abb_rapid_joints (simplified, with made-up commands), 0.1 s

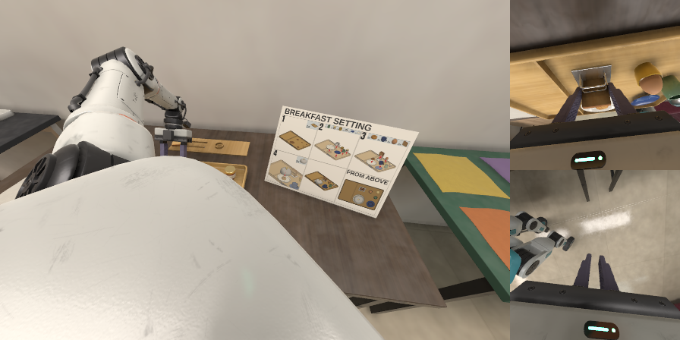R joints 79 96 -70 132 -83 97 10, 289 -391 1009, 0 0 -100, 44 -90 0, 18. L joints -56 105 -17 49 -29 89 -11, 126 643 872, -41 -46 -79, 74 -67 0, 63. Torso joints 397. Base. Head 54 46. Camera 117 66 1368, 41 57 -72, 81 -58 0
T_ROB_R: MoveAbsJ [79.4,95.8,-69.7,131.7,-82.7,96.9,10.1], v10, fine, tool0;
T_ROB_R: g_MoveTo 18.3;
T_ROB_L: MoveAbsJ [-55.7,105.2,-17.5,49.4,-28.8,88.7,-10.9], v10, fine, tool0;
T_ROB_L: g_MoveTo 63.2;
Set_torso [397.3];
Set_base [0.0,0.0,0.0];
Set_head [54.4,45.9];

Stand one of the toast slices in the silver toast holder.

T_ROB_L: MoveAbsJ [-56.2,105.1,-17.0,49.3,-28.8,88.6,-11.0], v20, fine, tool0;
T_ROB_L: g_MoveTo 62.2;
